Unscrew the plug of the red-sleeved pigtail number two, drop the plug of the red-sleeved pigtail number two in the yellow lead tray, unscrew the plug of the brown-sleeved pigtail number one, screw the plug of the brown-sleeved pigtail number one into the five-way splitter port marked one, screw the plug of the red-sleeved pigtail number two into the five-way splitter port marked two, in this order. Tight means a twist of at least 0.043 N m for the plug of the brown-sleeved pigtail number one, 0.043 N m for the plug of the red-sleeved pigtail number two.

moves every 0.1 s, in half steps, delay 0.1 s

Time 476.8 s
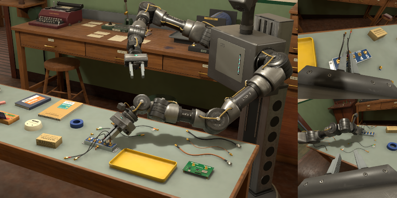C523 R489667697510547412401500489040e499616817 L457706611431557455446500584007e571690629

L502498500500512502500
L502498502500514502500
L502498502500514500500
L502498502500516498500
L502498502500516500500
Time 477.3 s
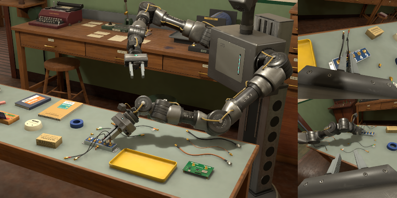C523 R489667697510547412401500489040e499616817 L457706612427557462454500589007e573692628

L502498500500514500500
L502498500500512500500
hold
L502498500500504500500
hold
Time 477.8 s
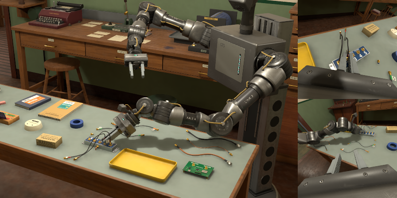C523 R489667697510547412401500489040e499616817 L457706612424557469462500592007e574692627

L500500500500500500500
hold
hold
hold
hold
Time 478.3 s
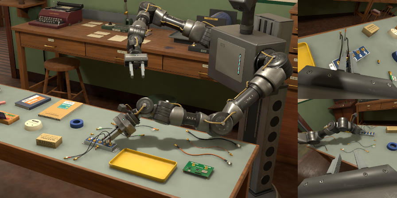C523 R489667697510547412401500489040e499616817 L457706612424557468462500592007e574692627

L502498500500500500510
L504498501502500498503
hold
hold
hold
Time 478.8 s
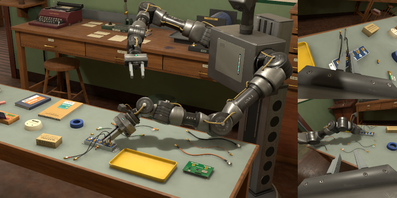C523 R489667697510547412401500489040e499616817 L457706612424557469462500592010e574692627

hold
hold
hold
hold
L506494501
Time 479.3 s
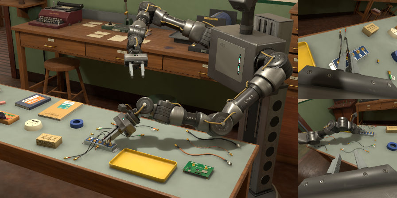C523 R489667697510547412401500489040e499616817 L457706612424557469462499592010e574692627

L512490502500500500505
L517484506500498500500
L521482506500496500500
L523474507500494500500
L525468507500492500509
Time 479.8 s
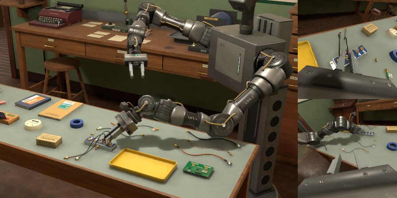C523 R489667697510547412401500489040e499616817 L460704613425558469461499592014e575694627

L525458507498486500500
L530444504498482500512
L529434508500482500500
L527426510500484500513
L522416511500488500500
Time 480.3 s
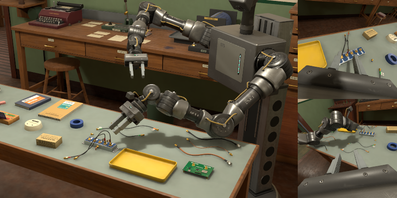C523 R489667696510547412401500489040e499616817 L467692615429558460450499587041e574693627

L522410511498492500512
L524406511
L525408509500496500500
L515440507
L506474501
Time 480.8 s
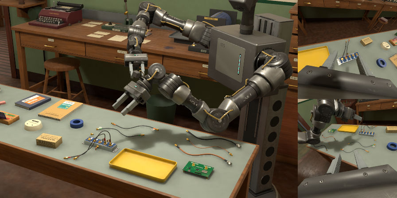C523 R489667697510547412401500489040e499616817 L472672617431557456446500584059e569688630

hold
L500500498
hold
hold
hold
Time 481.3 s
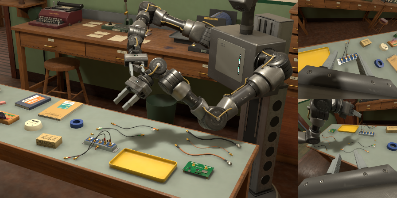C523 R489667697510547412401500489040e499616817 L473669618431558455445500584059e568687631

hold
L500500500
hold
hold
hold
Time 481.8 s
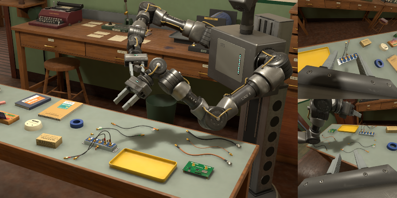C523 R489667697510547412401500489040e499616817 L472669618431558455445500584059e568687631

done
